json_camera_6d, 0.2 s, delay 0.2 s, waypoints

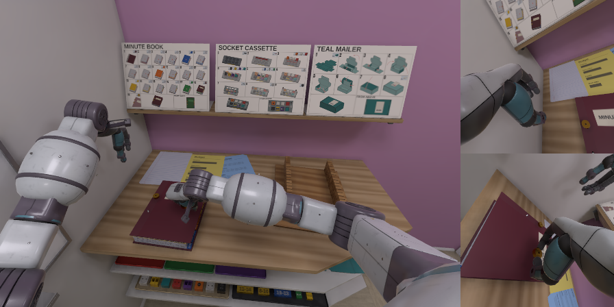R -180 207 836, 12 58 81, -89 -30 34, 10, tips 24 36 133, 26 78 135, 9 56 79. L -421 -5 821, -1 80 61, 25 59 -77, 52, tips 21 -22 153, 30 -94 154, 6 -94 154. Base. Head -26 34. Camera 737, 0 -83 -56
{"right": {"position": [-0.180, 0.207, 0.836], "rotation": [-0.442, 0.759, -0.478, -0.889, -0.301, 0.345], "gripper": 0.010, "thumb": [0.024, 0.036, 0.133], "index": [0.026, 0.078, 0.135], "middle": [0.009, 0.056, 0.079]}, "left": {"position": [-0.421, -0.005, 0.821], "rotation": [0.968, -0.144, 0.206, 0.251, 0.588, -0.769], "gripper": 0.052, "thumb": [0.021, -0.022, 0.153], "index": [0.030, -0.094, 0.154], "middle": [0.006, -0.094, 0.154]}, "base": [0.000, 0.000, 0.000], "head": [-0.452, 0.593]}

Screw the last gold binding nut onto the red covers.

{"right": {"position": [-0.243, 0.208, 0.845], "rotation": [-0.435, 0.764, -0.477, -0.894, -0.300, 0.334], "gripper": 0.000, "thumb": [0.025, 0.041, 0.131], "index": [0.027, 0.072, 0.133], "middle": [0.009, 0.056, 0.079]}, "left": {"position": [-0.422, -0.005, 0.821], "rotation": [0.968, -0.144, 0.204, 0.250, 0.587, -0.770], "gripper": 0.052, "thumb": [0.021, -0.022, 0.153], "index": [0.030, -0.094, 0.154], "middle": [0.006, -0.094, 0.154]}, "base": [0.000, 0.000, 0.000], "head": [-0.452, 0.593]}
